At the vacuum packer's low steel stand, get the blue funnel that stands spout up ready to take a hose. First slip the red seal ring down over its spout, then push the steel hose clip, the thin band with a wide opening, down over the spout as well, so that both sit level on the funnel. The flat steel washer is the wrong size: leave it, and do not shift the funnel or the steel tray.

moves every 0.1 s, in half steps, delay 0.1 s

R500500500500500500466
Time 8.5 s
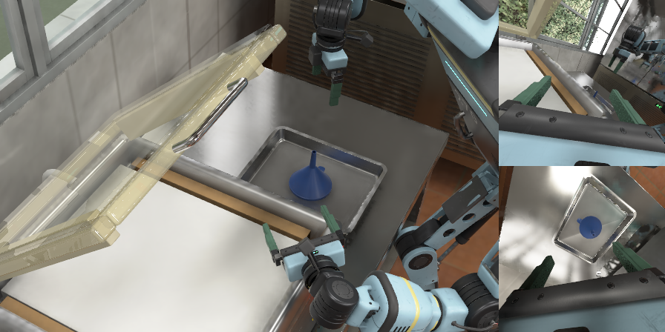C546 R550794606500600500527501404110e581746676 L525786495473507596595486528110e613802455

R494510490496494503500 L507488495
R484526471493486505500 L519472490
R475542454488474509500 L541462480
R467556440485460515500 L562460468
R464562434485448519500 L579472462
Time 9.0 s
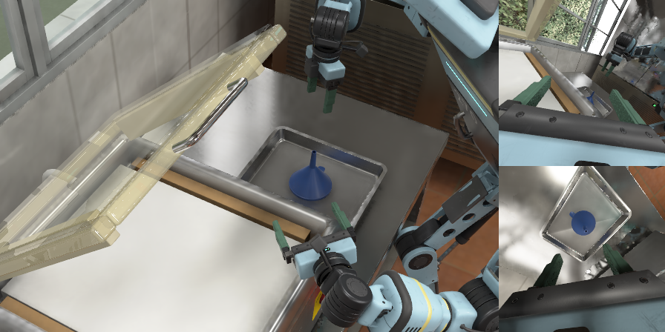C546 R545801598495600493542496409076e579754673 L532779492473508596595486528110e616802453

R460564432484440525500 L588486458
R462562437486436529500 L590494454
R463558443491436532500 L590498454
R465552448495436534500 L583498459e567506487
R467548452497436535500 L571498464500502500500e558502491
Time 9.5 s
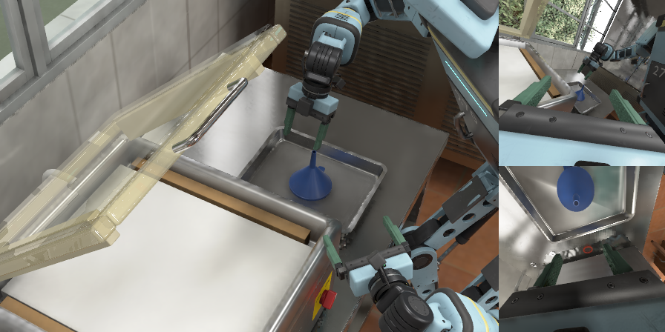C546 R534818581480595475585504447076e579770665 L555776479472508596595486528110e635805445

R470544456500436537500 L555498471e546500491
R471542458504436539500 L541500480
R471540461506438538500 L525500489
R470536463508438539500 L509500496
R472534464510438540500
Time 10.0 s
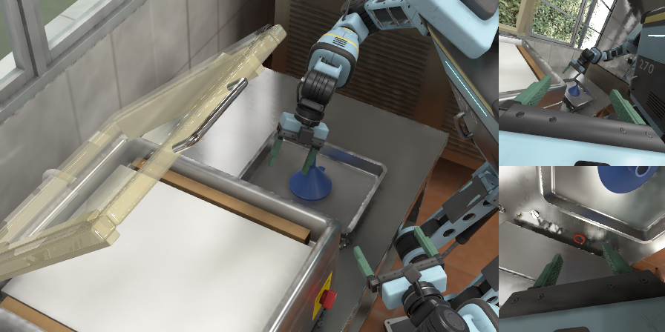C546 R526829570468587462593536505076e578776660 L567775473473508596595486528110e647805443

R475532467511440541500
R476530468514442540500
R476528468514442540500
R478528469516442541500
R480528470519442540500
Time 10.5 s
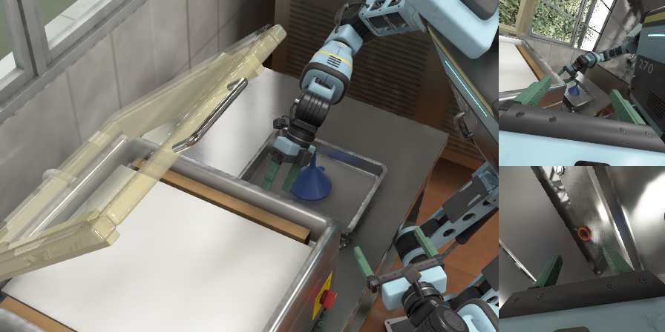C546 R519838561461579452556561556076e573779655 L567776473473508596595486528110e647805443

R479526472520442539500
R480524475519442536500
R481524476519442536500
R484524475521440537500
R484524475520442539500
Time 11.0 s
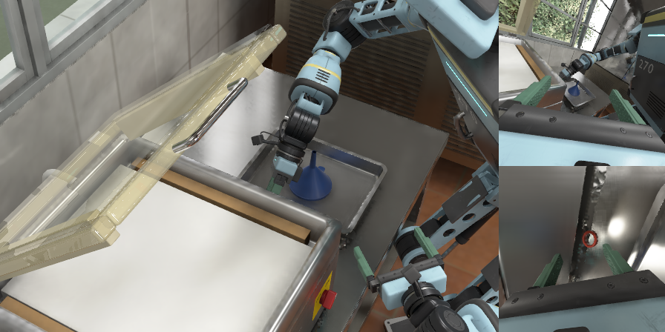C546 R513845554462575445494557582076e565778649 L566776473473508596595486528110e647805443

R486526476519442540500
R488528477519444540500
R489528475515444543500
R489528478512448544500
R493528480511454545500
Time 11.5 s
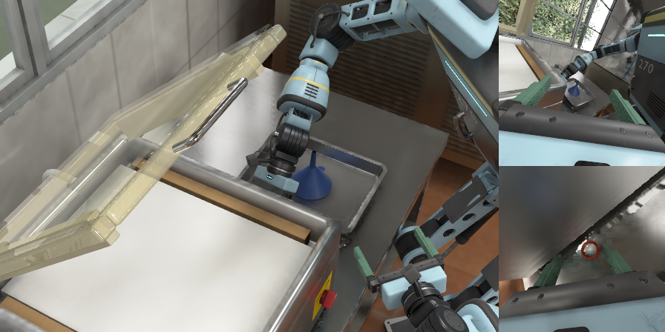C546 R509853547465571438433528569076e556775641 L566776473473508596595486528110e647805443

R496528482510462540500
R499524486507472532500
R495524488504482521500
R494530490501492510500
R496522491
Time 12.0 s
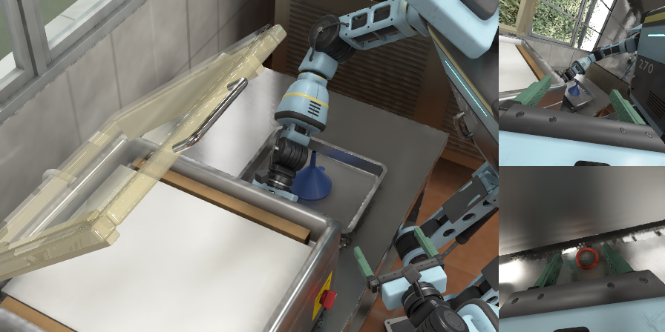C546 R508860543463565433412500548076e556779635 L567776473473508596595486528110e647805443

R497510496
R498500499
hold
hold
R498502499
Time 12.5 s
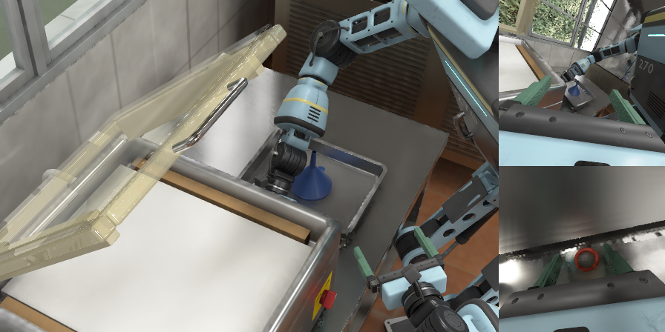C546 R507862542463564433412500548076e556782633 L566776473473508596595486528110e647805443

R496506500
R496508500
R496508500
R496508500
R496508500
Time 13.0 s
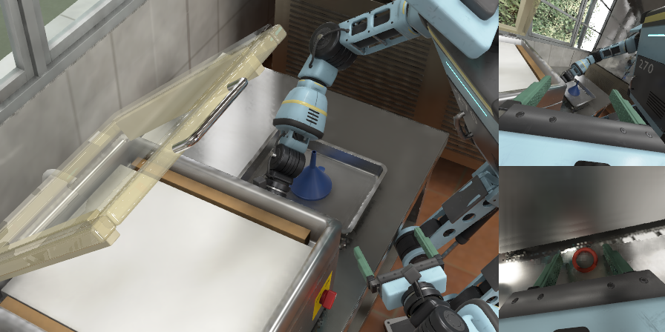C546 R506864542463565433412500548076e556782632 L566776473473508596595486528110e647805443

R498510499
R500510500
R500510500
R500510500
R500510500
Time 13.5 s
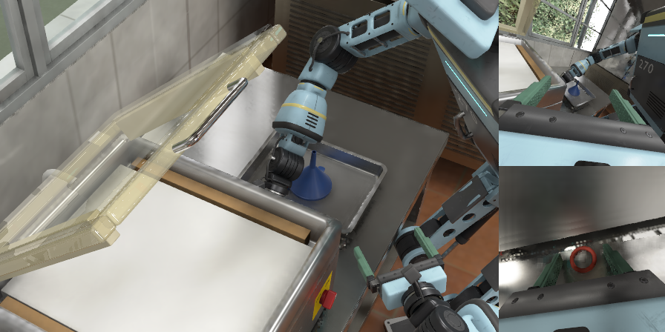C546 R506867542463565433412500548076e556783630 L566776473473508596595486528110e647805443

R500508500
R500500500
hold
hold
hold
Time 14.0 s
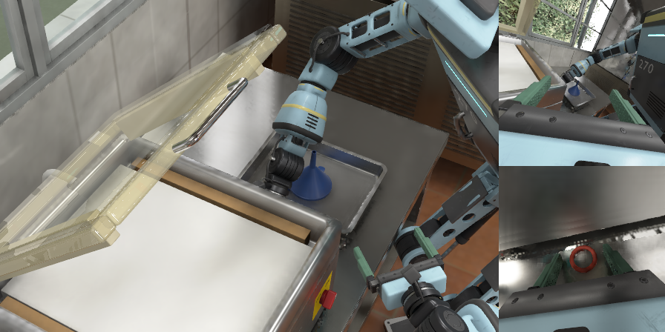C546 R506867542463564433412500548076e556784630 L566776473473508596595486528110e647805443

hold
hold
R500500500500500500467
hold
hold
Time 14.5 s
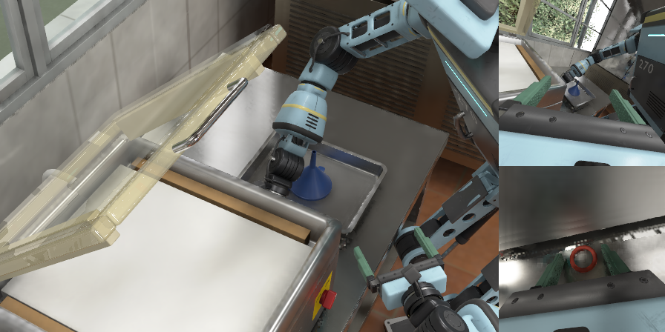C546 R506867542463564433412500548063e556784629 L566776473473507596595486528110e647805443

hold
hold
hold
R499498502
R501478503
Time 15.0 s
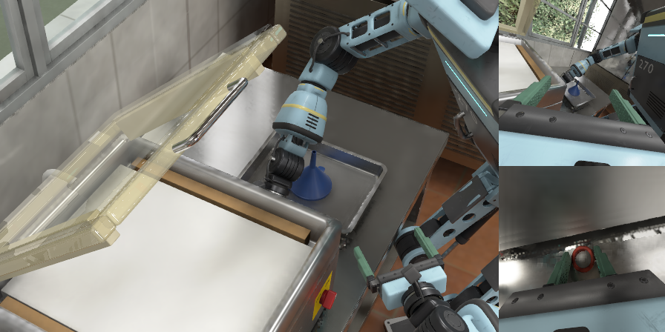C546 R506867542463564433412500548044e556784630 L566776473473507596595486528110e647805443

R505454507
R509432517500504500500
R518420526500510500500
R523414536500514500500
R531418547500514500500
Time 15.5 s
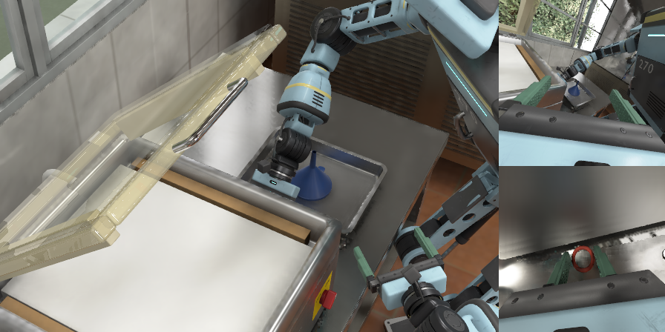C546 R509851546460565435415500553044e557777640 L566776473473507596595486528110e647805443

R539428556500516500500
R544438564500518500500
R549450571498520499500
R554462576498520499500
R556468580500520500500
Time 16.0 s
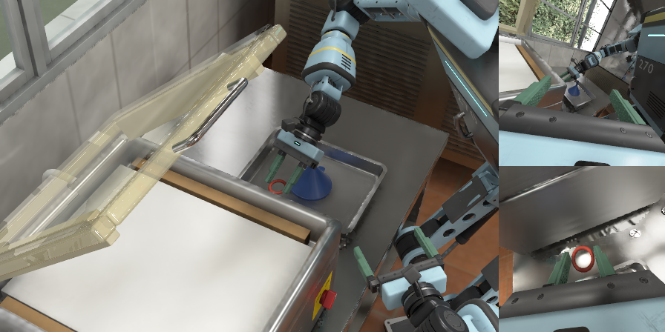C546 R521833563450565443425500566044e569768660 L566776473473507596595486528110e647805443

R558472581500520500500
R558482581499518502500
R556492580499514502500
R552502571500510500500
R545508559500508500500
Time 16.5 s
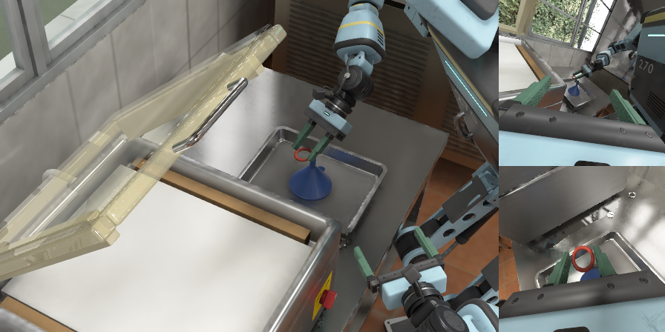C546 R538828585441565452437500577044e583754674 L567776473473507596595486528110e647805443

R534512546
R524512534
R513510521
R508506511
R504504505
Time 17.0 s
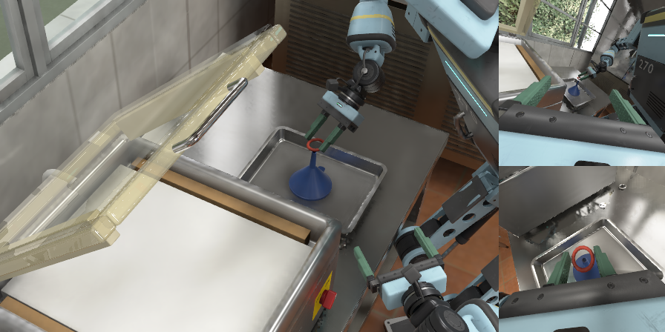C546 R545830594440564453439500579044e587746678 L566776473473507596595486528110e647805443

hold
R502502501
hold
hold
hold
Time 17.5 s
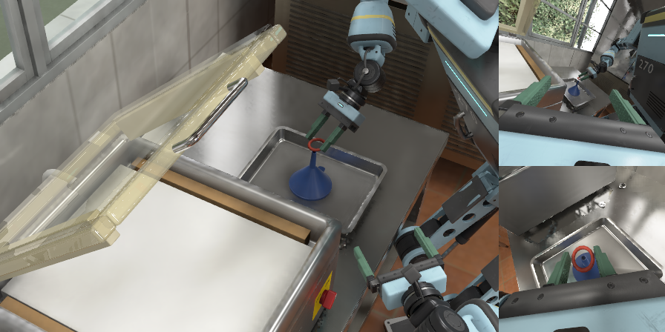C546 R545831595440565453439500579044e588746678 L566776473473508596595486528110e647805443

R495512497
R492524493
R496538495500502500500
R499550497
R501552498
